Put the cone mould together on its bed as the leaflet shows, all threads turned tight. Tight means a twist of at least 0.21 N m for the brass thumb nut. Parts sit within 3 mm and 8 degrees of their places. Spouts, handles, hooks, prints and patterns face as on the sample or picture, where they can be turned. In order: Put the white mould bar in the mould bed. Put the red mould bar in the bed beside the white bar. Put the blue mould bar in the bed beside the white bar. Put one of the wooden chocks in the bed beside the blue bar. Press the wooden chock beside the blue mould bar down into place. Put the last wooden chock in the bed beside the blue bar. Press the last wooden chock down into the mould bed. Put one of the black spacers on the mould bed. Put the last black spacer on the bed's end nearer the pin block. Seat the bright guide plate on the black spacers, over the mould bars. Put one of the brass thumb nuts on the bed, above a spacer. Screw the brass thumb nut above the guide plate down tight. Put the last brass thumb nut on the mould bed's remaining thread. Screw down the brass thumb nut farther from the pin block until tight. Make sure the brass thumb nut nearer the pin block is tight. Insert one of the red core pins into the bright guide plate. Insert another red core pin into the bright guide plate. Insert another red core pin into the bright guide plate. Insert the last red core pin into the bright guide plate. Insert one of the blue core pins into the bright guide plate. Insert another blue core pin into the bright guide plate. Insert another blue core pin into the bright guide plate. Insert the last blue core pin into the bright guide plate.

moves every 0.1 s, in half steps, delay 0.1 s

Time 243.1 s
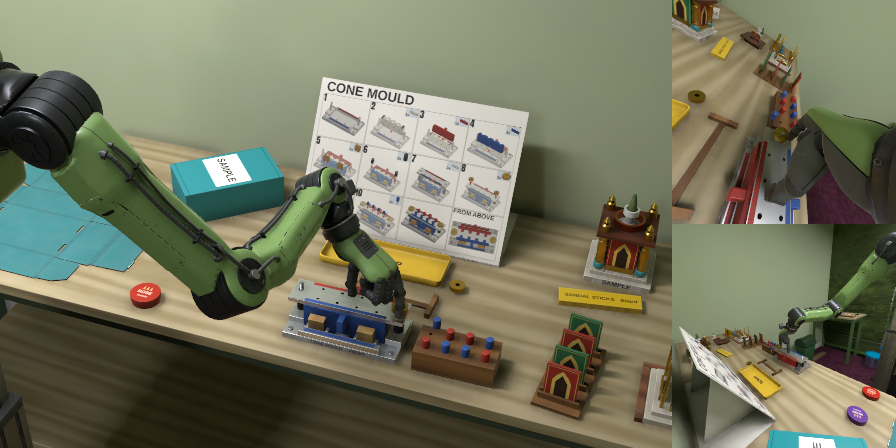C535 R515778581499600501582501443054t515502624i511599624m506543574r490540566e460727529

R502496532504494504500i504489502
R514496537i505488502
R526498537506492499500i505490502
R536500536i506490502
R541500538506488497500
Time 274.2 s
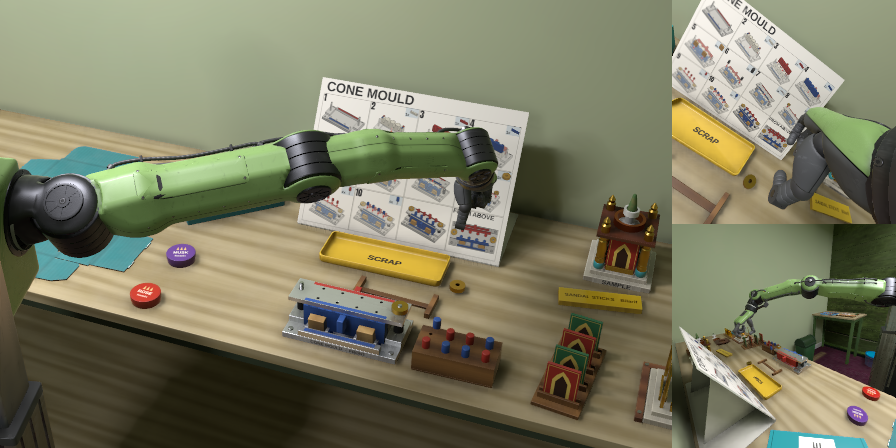C535 R556757614499600500530500595028t516517607i516576608m506544574r490540566e487698560

R500544500e500544500
R500544500e500544500
R500542500e500544500
R500544502e500542500
R500544502e500542500
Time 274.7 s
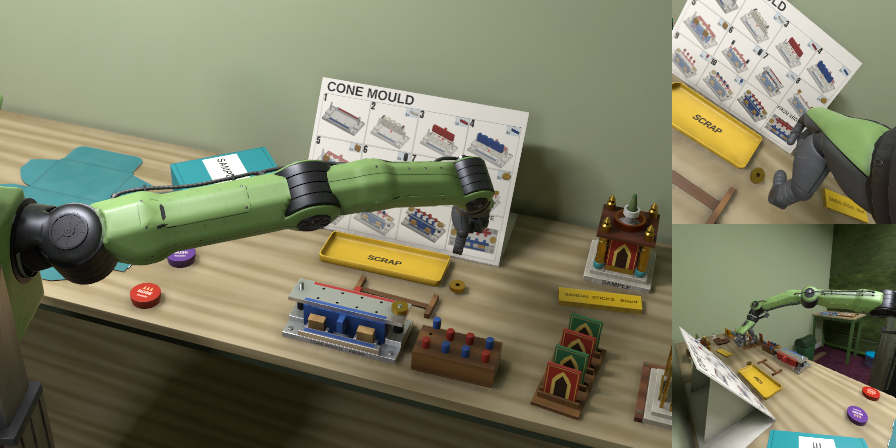C535 R556770614499600500530500595028t516517607i516576608m506544574r490540566e487710560

R500542500e500542500
R500542500e500542500
R500542500e500542500
R500542500e500542500
R500542500e500542500
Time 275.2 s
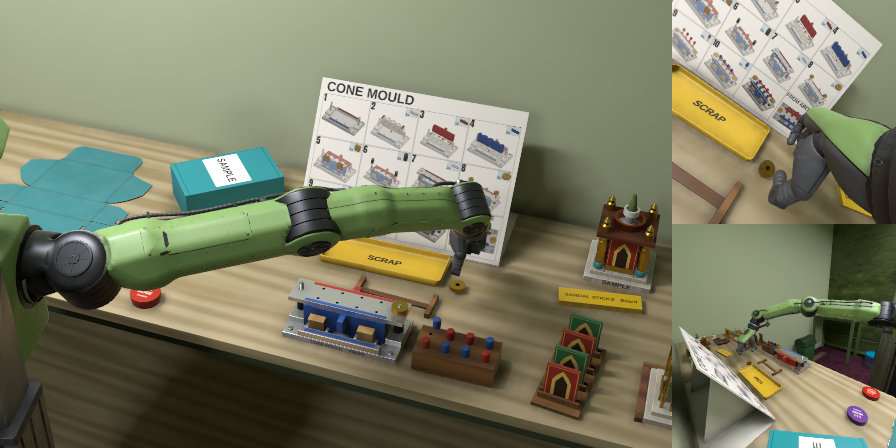C535 R556782614499600501530500595028t516517607i516576608m506544574r490540566e487722560

R500540500e500542500
R500534500e500542502
R500522502e499532504
hold
hold
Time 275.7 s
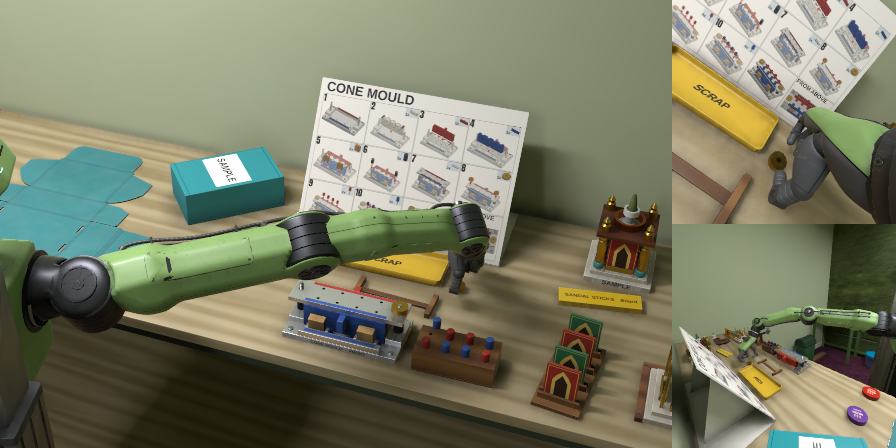C535 R556792614499600500530500596028t516517607i516576608m506544574r490540566e487733560

R498500498
hold
hold
R500514502
R500528502498502498500e501504496
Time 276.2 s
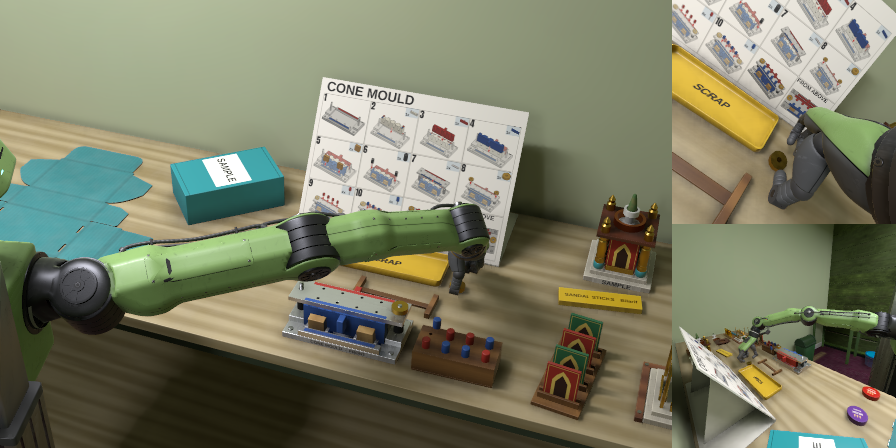C535 R556792614499600500530500596028t516517607i516576608m506544574r490540566e487733560

R500530502498504498500
R500524500500504498500
R498516500
hold
hold
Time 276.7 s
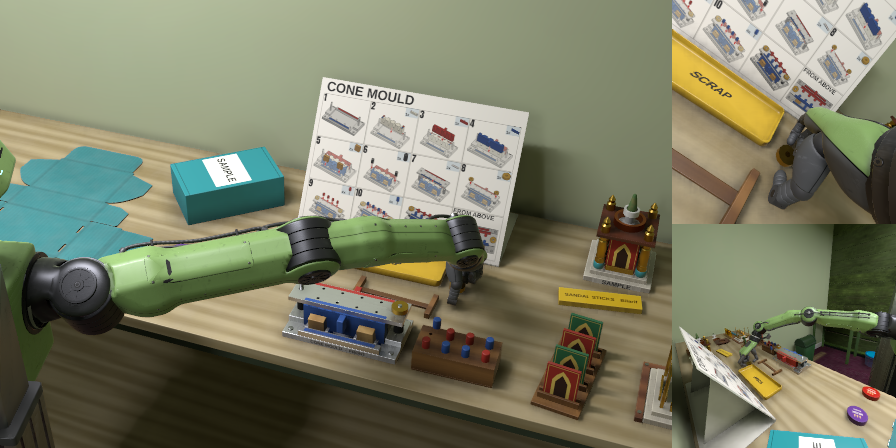C535 R556798614500600500532500595028t516517607i516576608m506544574r490540566e487734559

R500498500
hold
hold
Rt500506500i500495500
hold
Ri500495500
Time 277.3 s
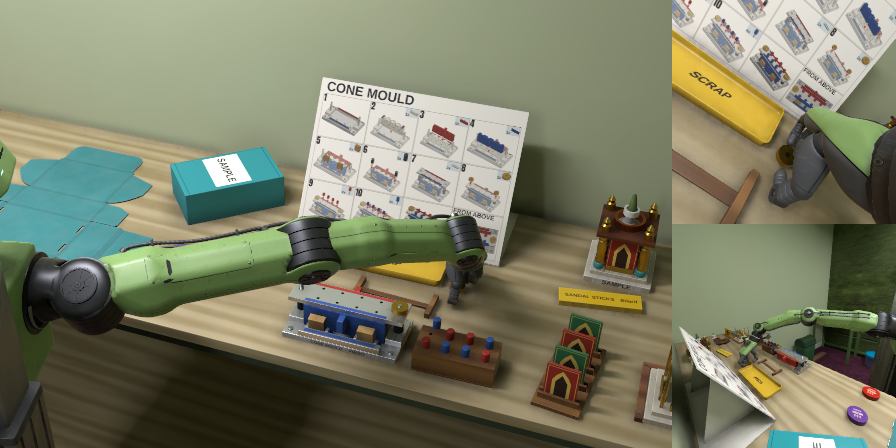C535 R556798614500600500532500595024t516520607i516574608m506544574r490540566e487734559

Rt500502499i500495500
Ri500495500
Rt500499500i501495500
Rt500495500i501495500
Ri501495500
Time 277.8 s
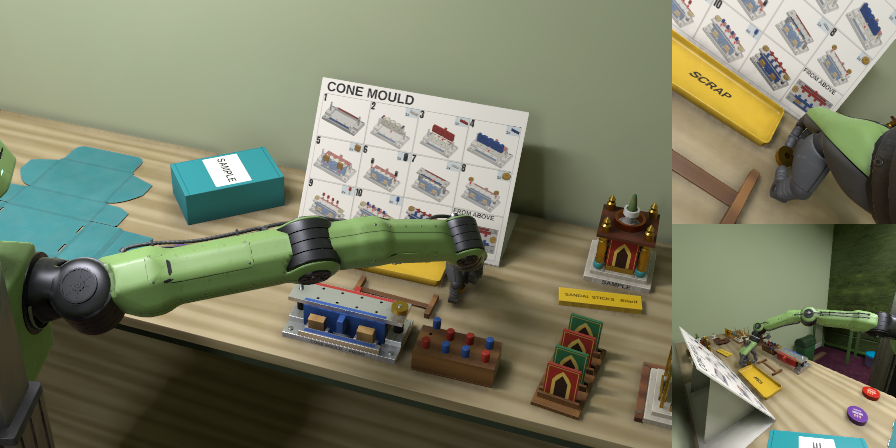C535 R556798614500600500532500595017t516523606i517566608m506544574r490540566e487734559

Ri501495500
Ri501495500
Ri500495500
Ri500495500
Rt500503499i500497498r500500499
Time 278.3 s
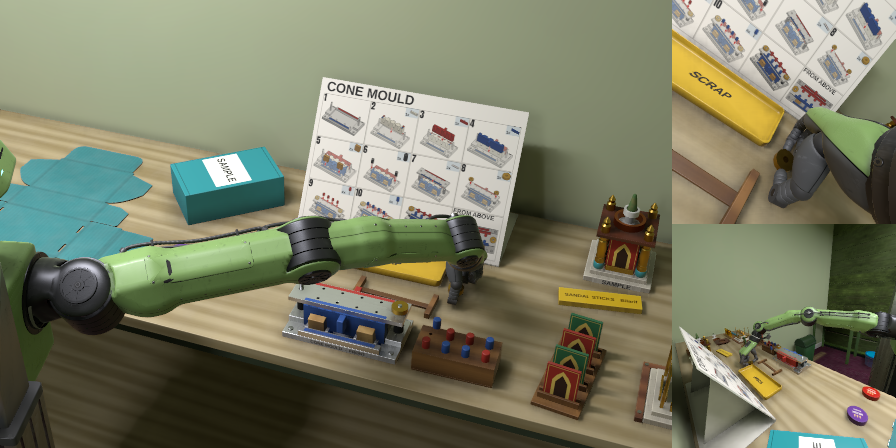C535 R556798614500600500532500595018t517518606i518559608m506544574r490540566e487734559

Rt500508498i501495496m500500497r500500497
Rt500511498i501493495
Rt500508498m500500497r500500497
Rt500507498i502488495m500500497r500500497
Rm500500497
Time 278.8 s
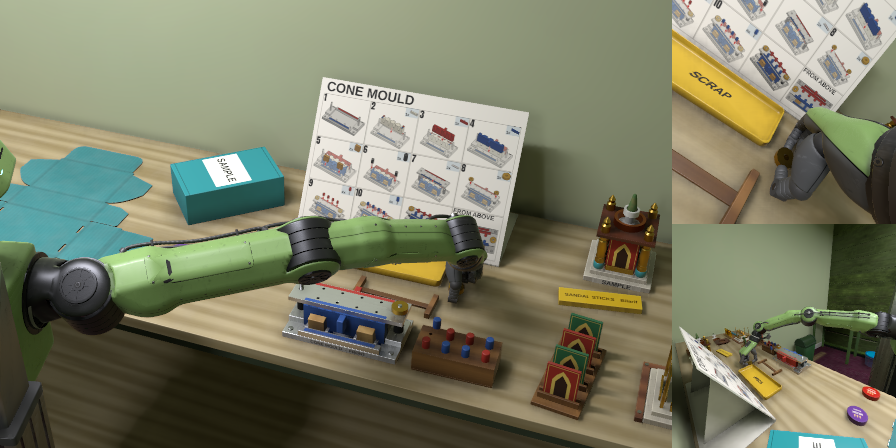C535 R556798614500600500532500595013t517524607i518562608m506544571r490540563e487734559

Rm500500497r500500497
hold
Rm500500497r500501497
R500500500
R500496500
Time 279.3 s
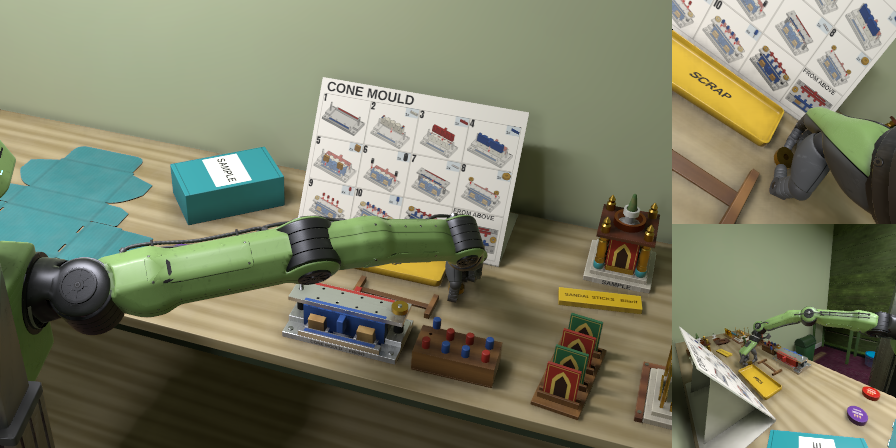C535 R556798614500600500532500595013t518525608i518562609m506544566r490541558e487734559

R500488500t498505496i503487493m500500497r500501498e500486500
R500480500e500476500
R498472500e500470500
R498466500m500501499r500501499e500466500
R500460500e500460500
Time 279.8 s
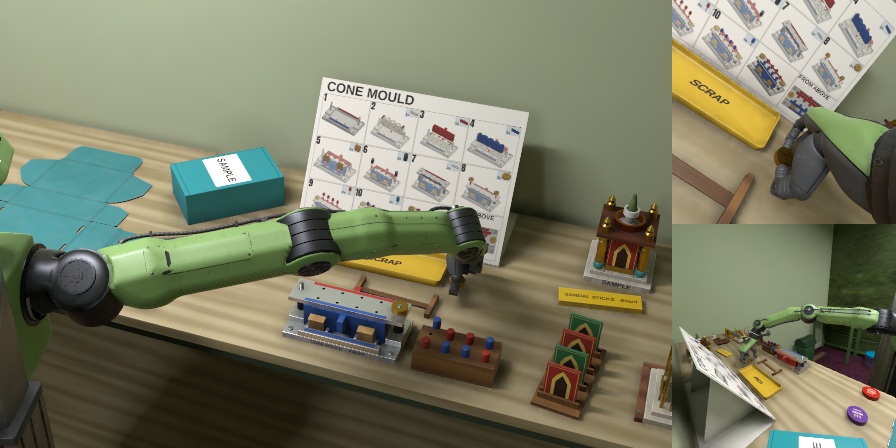C535 R556793614500600500532500595013t517525607i519562610m506544563r490542556e487730559

R500456500e500458500
R500450500e500458502
R498446500e499458504
R498450500e500456502
R498454500e500456500
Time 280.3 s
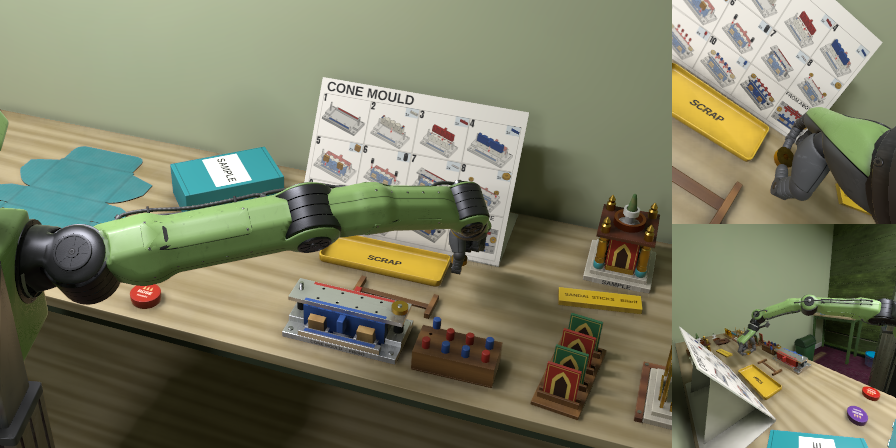C535 R556780614500600500532500595013t517525607i519562610m506545563r490543556e487719560

R498456500e500456500
R498456500e500456500
R498454500e500456500
R498454500e500456500
R498454500e500456500
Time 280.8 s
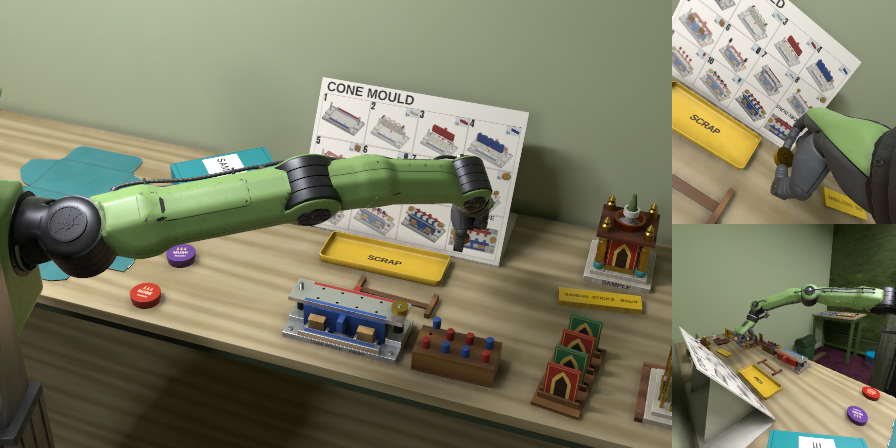C535 R556768614500600500532500595013t517525607i519562610m506545563r490543556e487707560

R498454500e500456500
R498454500e500456500
R500452500e500456500
R500452500e500458502
R498456500e500458502
